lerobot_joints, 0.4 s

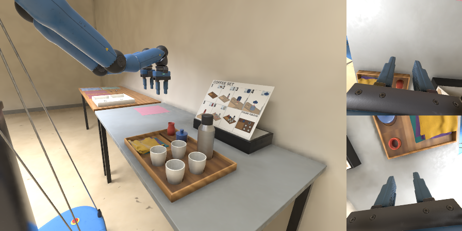R joints -23 47 60 -1 -106 -65, 641 18 1073, 1 -1 -100, -100 5 -1, 39. L joints 2 40 73 0 -112 -95, 653 239 1075, 2 -1 -100, 100 -5 2, 39. Torso joints 798. Base. Camera 172 -849 1233, 51 81 -30, 85 -53 2
{"right_j1.pos": -22.8, "right_j2.pos": 47.0, "right_j3.pos": 59.7, "right_j4.pos": -0.7, "right_j5.pos": -106.3, "right_j6.pos": -64.7, "right_grip.pos": 41, "left_j1.pos": 2.5, "left_j2.pos": 40.1, "left_j3.pos": 73.1, "left_j4.pos": 0.5, "left_j5.pos": -112.1, "left_j6.pos": -95.0, "left_grip.pos": 41, "t1.pos": 797.6, "forward.pos": 0.0, "left.pos": 0.0, "turn_left.pos": 0.0}

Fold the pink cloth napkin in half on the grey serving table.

{"right_j1.pos": -23.8, "right_j2.pos": 51.9, "right_j3.pos": 51.3, "right_j4.pos": -0.5, "right_j5.pos": -103.5, "right_j6.pos": -63.3, "right_grip.pos": 41, "left_j1.pos": 4.0, "left_j2.pos": 43.2, "left_j3.pos": 68.5, "left_j4.pos": 0.1, "left_j5.pos": -111.0, "left_j6.pos": -97.2, "left_grip.pos": 41, "t1.pos": 797.6, "forward.pos": 0.0, "left.pos": -0.1, "turn_left.pos": 0.0}
